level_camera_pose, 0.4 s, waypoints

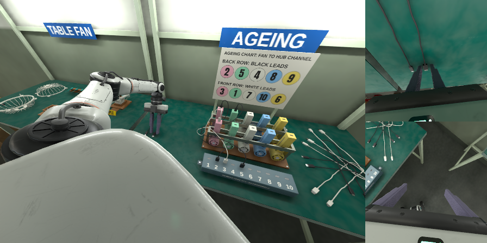R 465 278 -170, 25 97 6, 22 0 -98, 128. L -169 538 507, -12 87 -48, 98 1 -22, 28. Base. Head 52 42. Camera 560, 0 67 74, 100 0 0
R616570207525597506522500402128 L458634377488587452598501478028 B500500500 E500500

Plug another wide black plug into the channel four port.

L458636376489587452598501478000
